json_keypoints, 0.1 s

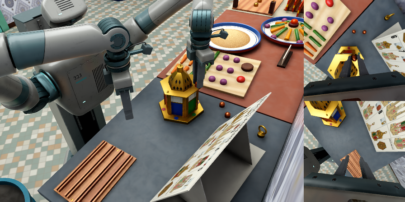R 467 -96 240, 0 0 -100, 82 -58 0, 42. L 508 239 153, 0 -1 -100, 87 -49 0, 22. Base. Camera 939 -449 794, -53 52 -67, 75 66 -8
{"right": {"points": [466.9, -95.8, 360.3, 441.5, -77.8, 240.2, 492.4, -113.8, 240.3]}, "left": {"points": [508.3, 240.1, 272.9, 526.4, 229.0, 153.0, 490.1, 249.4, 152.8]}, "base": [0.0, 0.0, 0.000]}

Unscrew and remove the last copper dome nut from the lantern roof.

{"right": {"points": [467.1, -96.2, 360.4, 441.7, -77.9, 240.4, 492.6, -114.0, 240.4]}, "left": {"points": [507.9, 239.7, 273.9, 524.6, 219.6, 154.0, 490.4, 258.2, 153.8]}, "base": [-0.1, 0.1, 0.000]}
